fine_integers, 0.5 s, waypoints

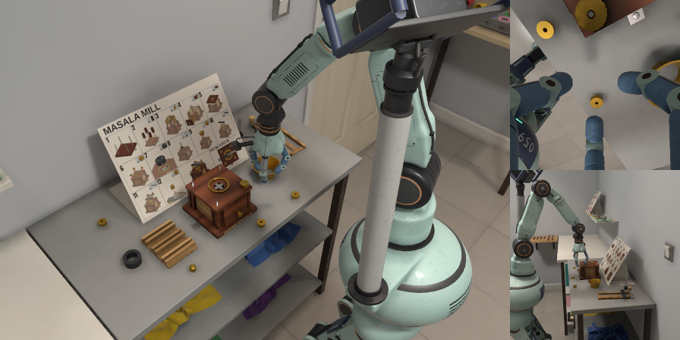R 341 103 142, 0 0 -100, 54 -84 0, 46, tips 0 -31 147, 27 15 147, -27 15 147. Base. Camera -310 814 1049, 51 -52 -68, -70 -71 2
34120,10345,14185,30124,8865,57,4607,0,-3086,14685,2712,1546,14652,-2711,1510,14660,0,0,0

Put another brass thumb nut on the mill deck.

31363,4221,12594,24294,19814,-2,4626,0,-3097,14683,2719,1561,14646,-2728,1509,14655,1,0,0
